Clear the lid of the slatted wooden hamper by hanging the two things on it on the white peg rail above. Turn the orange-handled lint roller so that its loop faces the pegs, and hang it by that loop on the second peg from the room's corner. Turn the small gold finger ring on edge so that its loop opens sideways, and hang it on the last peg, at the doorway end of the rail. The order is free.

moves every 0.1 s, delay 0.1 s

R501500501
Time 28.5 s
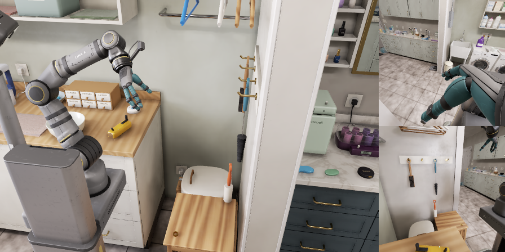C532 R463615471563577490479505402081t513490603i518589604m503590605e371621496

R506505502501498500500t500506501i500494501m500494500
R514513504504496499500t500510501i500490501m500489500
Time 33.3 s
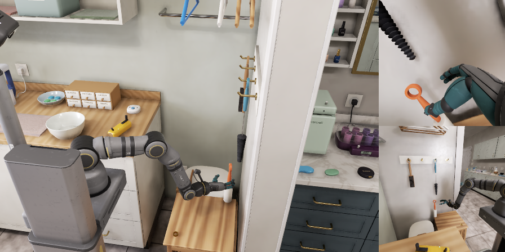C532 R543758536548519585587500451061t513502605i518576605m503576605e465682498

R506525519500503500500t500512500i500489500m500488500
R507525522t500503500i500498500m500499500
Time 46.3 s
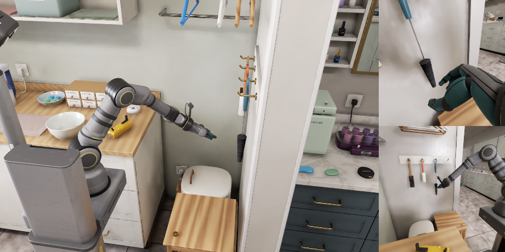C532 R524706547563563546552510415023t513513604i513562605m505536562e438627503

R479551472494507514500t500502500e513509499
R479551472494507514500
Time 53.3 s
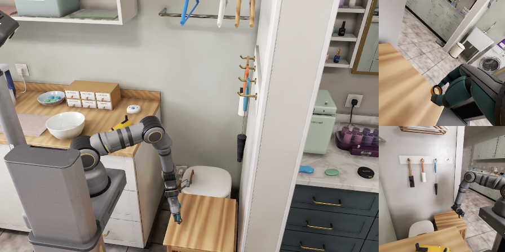C532 R490780497520598497499497400011t513523604i513555605m505537555e461662504

R522440507496499490500
R522440507496499490500e485461496
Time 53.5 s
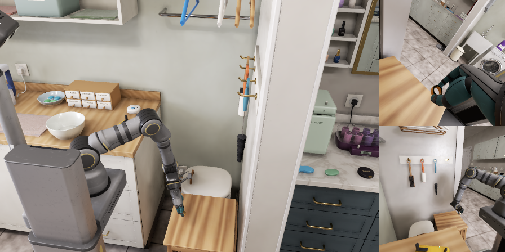C532 R494769498527596495500495400011t513523604i513555605m505537555e459654504

R521440507496499489500e484463495
R521440506496499489500
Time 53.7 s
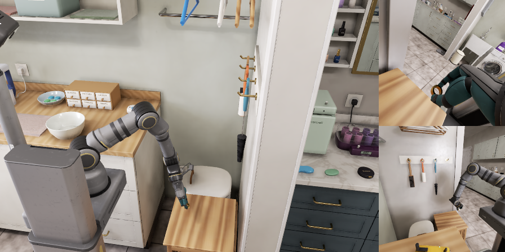C532 R498758500533594493500493400011t513523604i513555605m505537555e456647503

R520440506497499488500
R520440507497500488500
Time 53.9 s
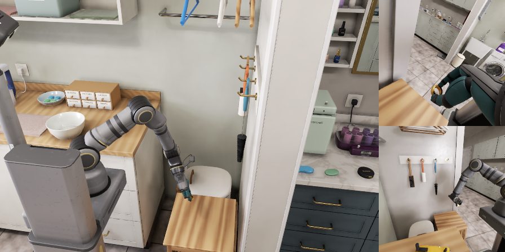C532 R502747500540591491500491400011t513523604i513555605m505537555e452641502

R519440507497500488500
R519439507497500488500
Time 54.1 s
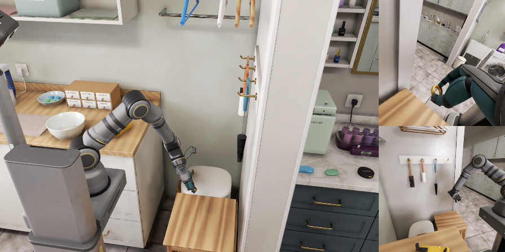C532 R506736502547588490499489401011t513523604i513555605m505537555e448635502

R519439506497499488500
R518439506497499488500
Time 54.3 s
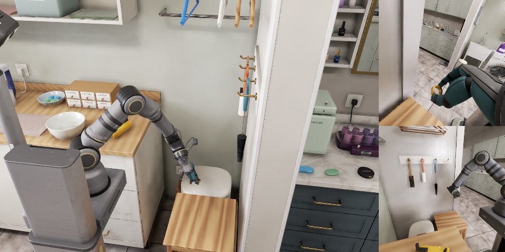C532 R509724503553584489499487401011t513523604i513555605m505537555e444630501

R518440506497499488500
R517439506498499489500
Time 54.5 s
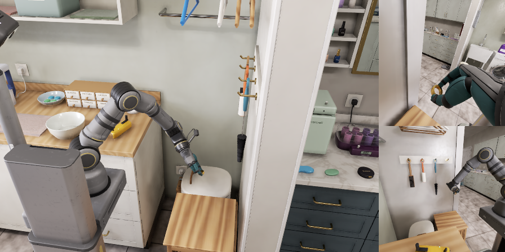C532 R513713504559580488499486401011t513523604i513555605m505537555e440627500

R517439505498499489500
R517439505498499490500
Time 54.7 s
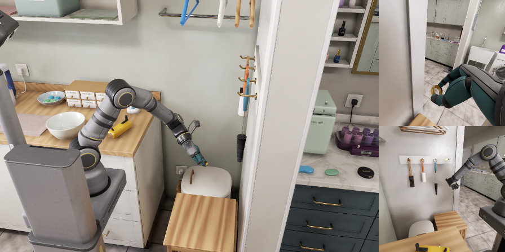C532 R516702505564575487498485401011t513523604i513555605m505537555e436624498

R517439505498499490500
R516439506498499490500
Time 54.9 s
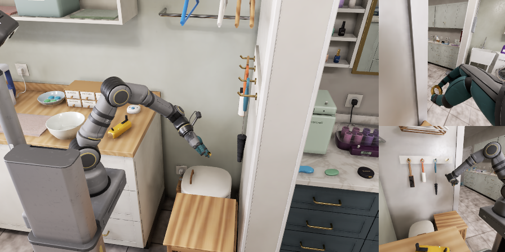C532 R519690505569571487498484401011t513523604i513555605m505537555e433621497

R516438505499499491500
R516438505499498491500
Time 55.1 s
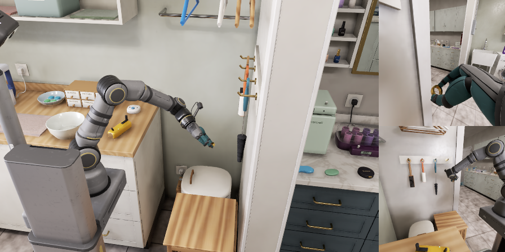C532 R522679506573567487498483401011t513523604i513555605m505537555e430620496

R516438505499498492500
R515438505498498492500
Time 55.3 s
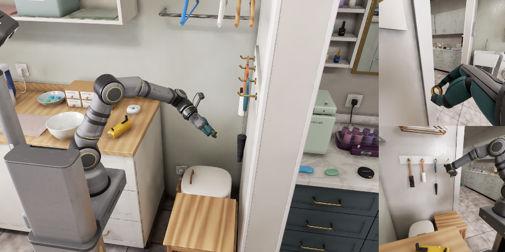C532 R525667507577563488498483401011t513523604i513555605m505537555e428619496

R515438505498498493500
R515438504498498493500
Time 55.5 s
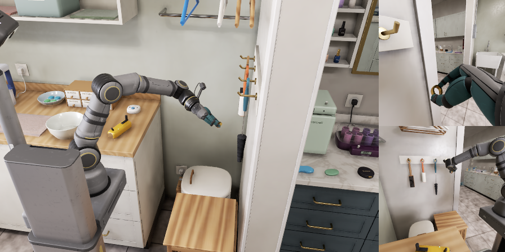C532 R528656508579559488498482402011t513523604i513555605m505537555e427618495

R515440504499497493500
R513443504499497493500
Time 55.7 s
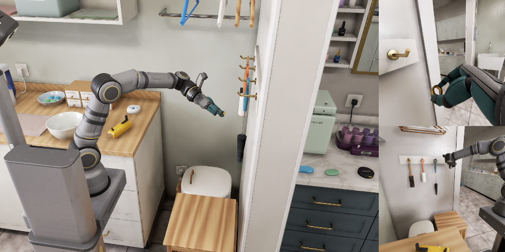C532 R531645509582556488499481402011t513523604i513555605m505537555e427618495

R511453503499498494500
R508465503499499495500
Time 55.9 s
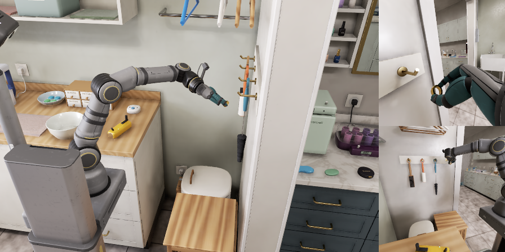C532 R533635509584553490500481402011t513523604i513555605m505537555e428618495

R505481502
R502491501
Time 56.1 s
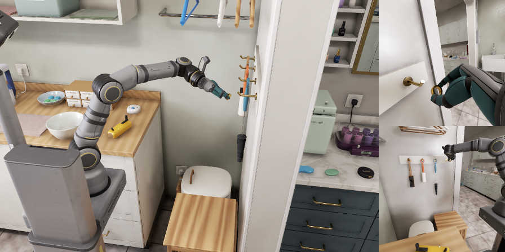C532 R534630509585551490500480402011t513523604i513555605m505537555e428619496

hold
hold
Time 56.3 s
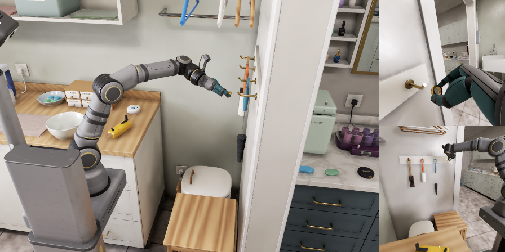C532 R535630509586551490500480402011t513523604i513555605m505537555e428619496

hold
hold
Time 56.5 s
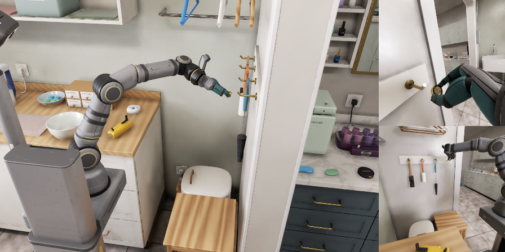C532 R535630509586551490500480402011t513523604i513555605m505537555e428619496

hold
R505496501500499501500e506503498
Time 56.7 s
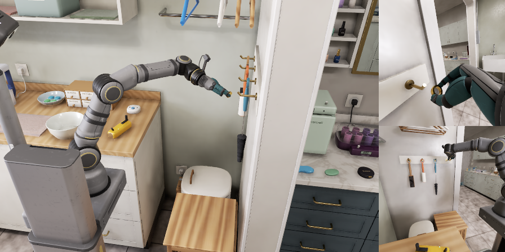C532 R535630509586551490500480402011t513523604i513555605m505537555e428619496

R510491500500499502500
R514488499500499502500
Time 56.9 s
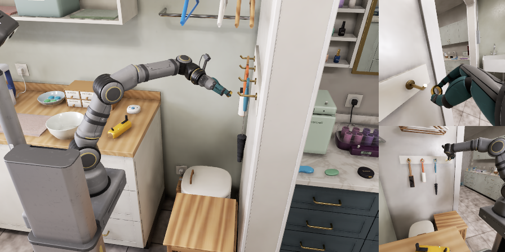C532 R536629509585551490500480402011t513523604i513555605m505537555e430620496

R514488500500499502500
R513493500
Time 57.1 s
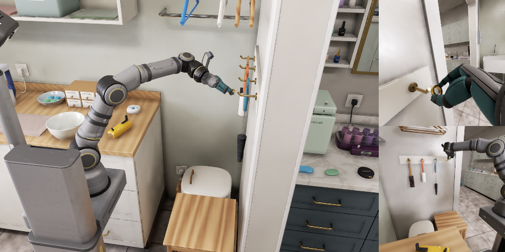C532 R539626509584553491501480402011t513523604i513555605m505537555e433621496

R512499500500500499500
R510504499500500496500
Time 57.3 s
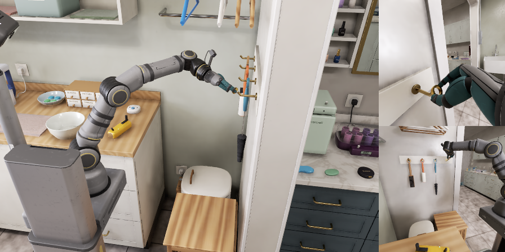C532 R541626509584553491501481402011t513523604i513555605m505537555e435622497

R508507500499500493500
R505508500498499490500
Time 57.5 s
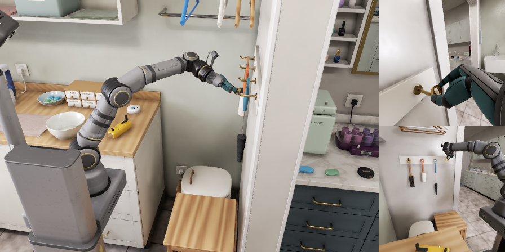C532 R543627509586550490501480402011t513523604i513555605m505537555e435623497

R505509500497499486500
R505510499497500483500
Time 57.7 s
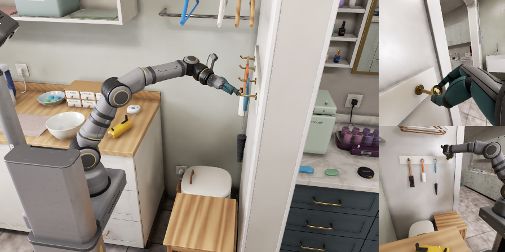C532 R544628509590543490500478402011t513523604i513555605m505537555e434622497

R506510499497500481500
R507509500497500480500
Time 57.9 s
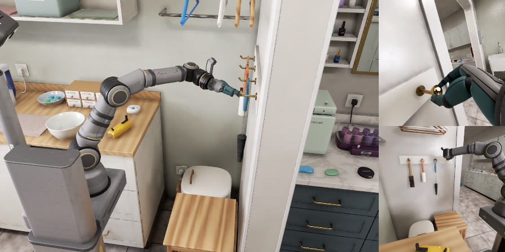C532 R545630508594531489497477403011t513523604i513555605m505537555e434622497

R508507500497500479500
R509506500497500480500
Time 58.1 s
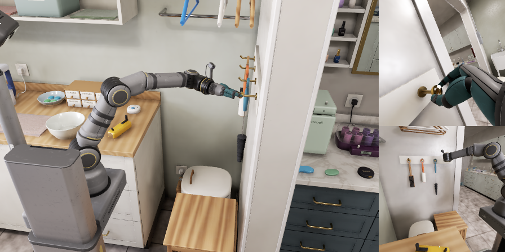C532 R546631508598519489494475403011t513523604i513555605m505537555e435623498

R509504499497500483500
R509504499497500487500
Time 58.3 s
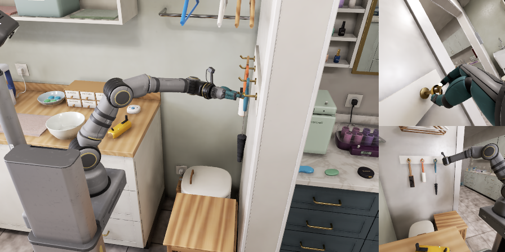C532 R548631508599507489491475404011t513523604i513555605m505537555e437625499

R507504499498500490500
R504502500499500494500
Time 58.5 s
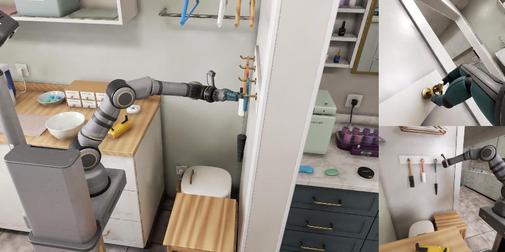C532 R550632508599500489489474404011t513523604i513555605m505537555e439626500

R502501501500500497500
hold
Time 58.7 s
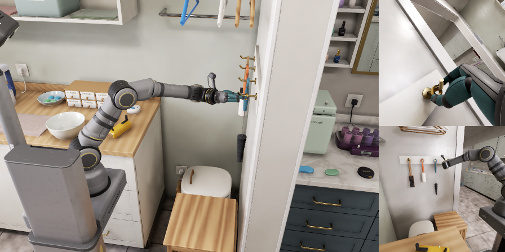C532 R550632508599498489488474404011t513523604i513555605m505537555e440627501

hold
hold
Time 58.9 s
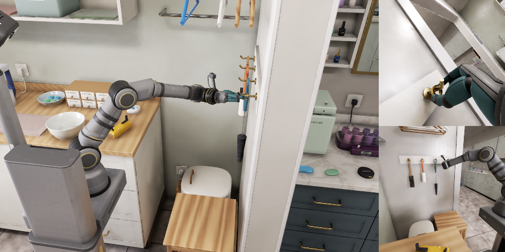C532 R550632508599497489488474404011t513523604i513555605m505537555e440627501

R499500500t501504499i500496499
R498500500t500501500i500499500
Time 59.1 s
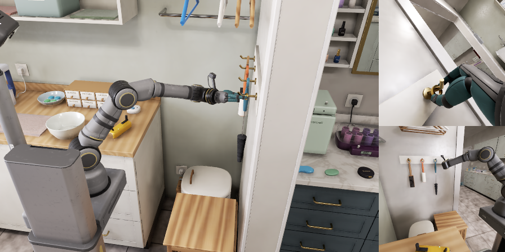C532 R550632508599497489488474404011t513523604i513555605m505537555e440627501

Rt500499500i500501500
R497499501t500498500i500502500
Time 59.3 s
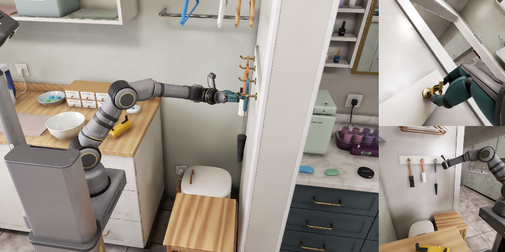C532 R550632508599497489488474404012t513522604i513556605m505537555e439627501

R494500502t500498500i500502500
R489500503t500497500i500503500
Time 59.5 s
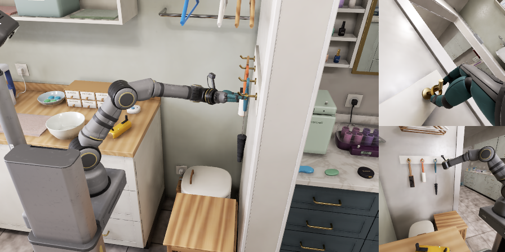C532 R549632508599497489488474404014t513520604i513557605m505537555e439626501

R480501504500500501500t500492500i500509500m500500502
R472502505500501503500t500487500i500514500m500500505
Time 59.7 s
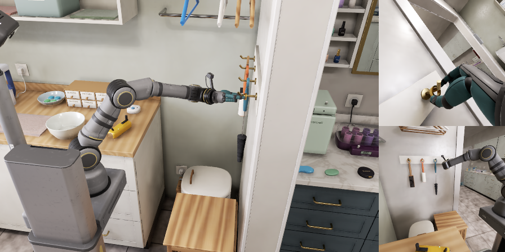C532 R546633508599498489488474404018t513518604i513560605m505537555e437625500

R463502507501502508500t500483500i500517500m500500505
R457502508502504513500t500481500i500518500m500500505
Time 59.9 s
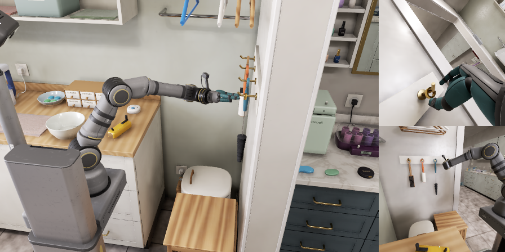C532 R540633509599501488489474404031t513509605i513570606m505537559e433622499

R455502509502505517500t500481499i500516499
R457502509502505518500t500486498i500514498m500500502
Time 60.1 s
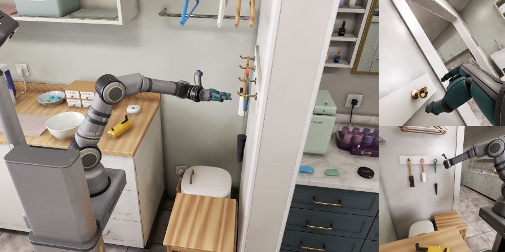C532 R531634511598511485489474404049t513497605i513581606m505537561e427619498

R465502507502505515500
R475501506501504512500t500497499
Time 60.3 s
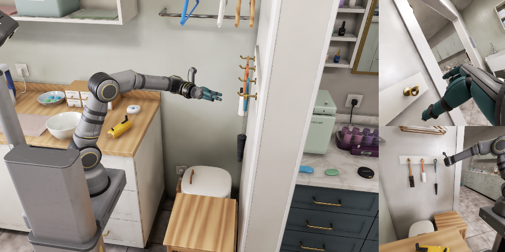C532 R524635512596522483489474404059t513491603i513588604m505537562e423617496

R486501503
hold
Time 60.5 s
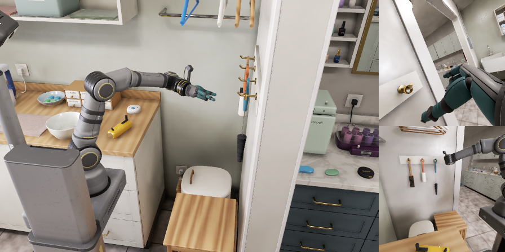C532 R521635513594527481488474404061t513490603i513589604m505537562e421616496

hold
hold
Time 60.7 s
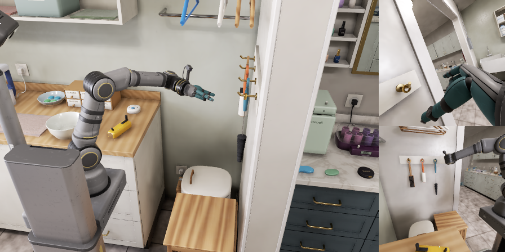C532 R520635513594527481488473404061t513489603i513590604m505537562e421616496

hold
hold
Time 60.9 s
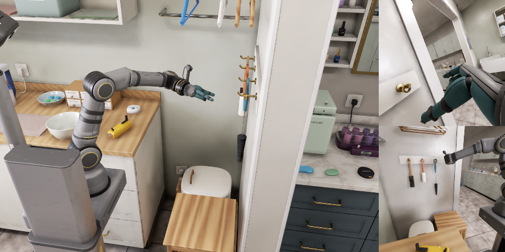C532 R521635513594527481488474404061t513489603i513590604m505537562e421616496

R501499501
hold
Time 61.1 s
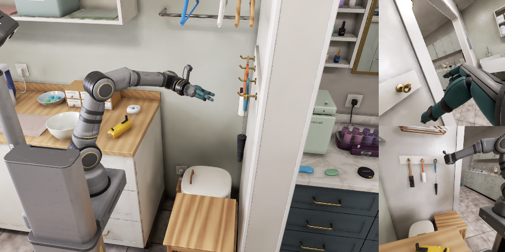C532 R521635513594527481488474404061t513489603i513590604m505537562e421616496

hold
hold
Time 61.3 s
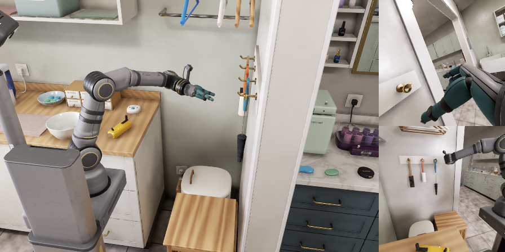C532 R521635513594527481488474404061t513489603i513590604m505537562e421616496

hold
hold
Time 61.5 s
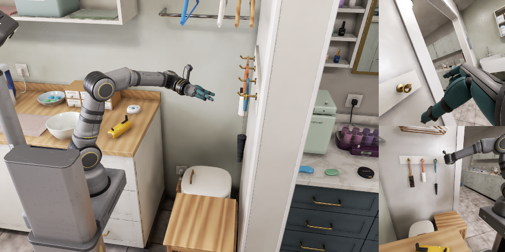C532 R521635513594527481488474404061t513489603i513590604m505537562e421616496

hold
hold
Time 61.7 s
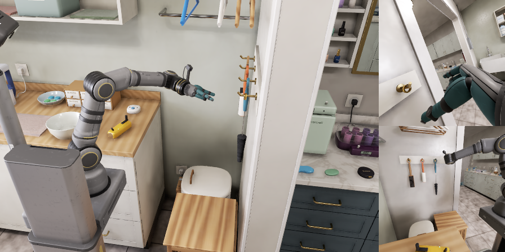C532 R521635513594527481488474404061t513489603i513590604m505537562e421616496

hold
hold
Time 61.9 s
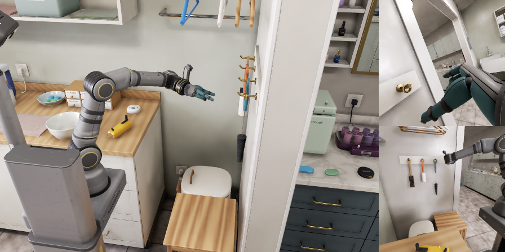C532 R521635513594527481488474404061t513489603i513590604m505537562e421616496

hold
hold
